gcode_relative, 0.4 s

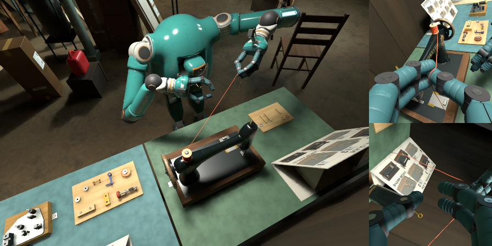R 426 -68 313, 50 85 -17, -27 35 90, 18, tips 0 -18 145, 12 17 147, -12 17 147. L 477 35 404, 46 -78 -43, -88 -35 -31, 0, tips 0 4 144, 12 -2 146, -12 -3 146. Base. Camera 908 -378 867, -56 21 -80, 43 90 -6

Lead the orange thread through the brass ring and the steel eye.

T1 G91 G1 X-3.8 Y16.3 Z-16.6 A-15.1 B-25.5 C11.0 S18.3
